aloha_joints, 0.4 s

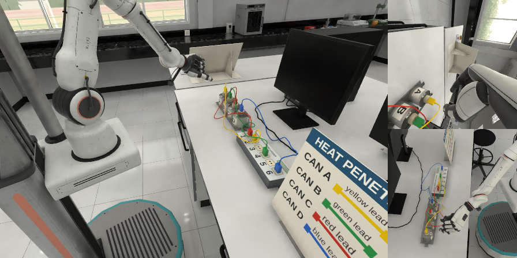R joints -22 18 121 13 -27 -71, 713 214 199, 80 -33 -50, 34 94 -7, 23, tips 22 35 177, 22 99 179, 9 61 106, -14 57 94, -30 55 84. Torso joints 533. Camera 75 -687 590, 42 71 -56, 85 -53 -4
[-0.390, 0.321, 2.113, 0.223, -0.474, -1.247, 0.17, 0.022, 0.035, 0.177, 0.022, 0.099, 0.179, 0.009, 0.061, 0.106, -0.014, 0.057, 0.094, -0.030, 0.055, 0.084, 0.533]

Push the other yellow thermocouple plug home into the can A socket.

[-0.403, 0.286, 2.138, 0.239, -0.467, -1.261, 0.17, 0.022, 0.036, 0.177, 0.022, 0.097, 0.178, 0.009, 0.061, 0.106, -0.014, 0.057, 0.094, -0.030, 0.055, 0.084, 0.533]
